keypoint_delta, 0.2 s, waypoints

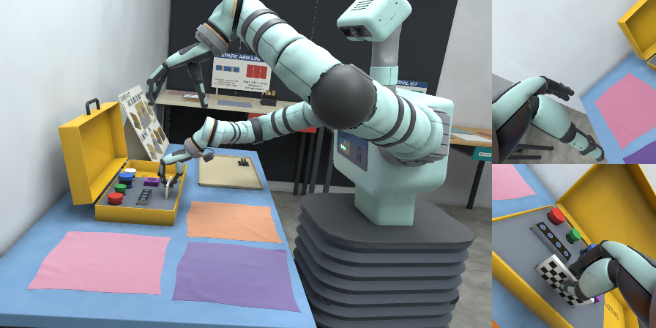R -186 413 1148, -12 99 4, -99 -11 -9, 2, tips 13 30 104, 17 44 105, 4 44 105. L -118 117 792, 0 100 0, 99 0 17, 81, tips 13 10 103, 18 -89 104, 3 -90 105. Base. Camera 488, 3 28 96, 99 -11 0

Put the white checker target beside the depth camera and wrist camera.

R500501500504500501495499500t500500500i500501500m500501500 L500500500 B500500500
